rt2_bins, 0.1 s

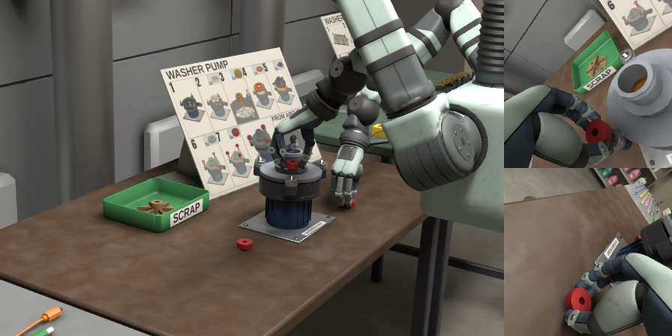R 370 -147 16, -1 -1 -100, -9 100 -1, 23, tips 13 21 105, 20 56 106, 5 57 105, -8 34 55. L 393 71 154, -1 0 -100, -94 -34 1, 22, tips 13 -21 105, 20 -56 105, 5 -55 106, -9 -37 47. Base. Camera -331 1405 643, 49 -81 -32, -85 -53 3

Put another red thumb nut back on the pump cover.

0 128 128 129 128 128 128 232 128 127 128 128 128 128 128 128 128 128 128 128 128 128 128 128 128 128 232 128 128 128 128 128 128 128 128 128 128 128 128 128 128 128
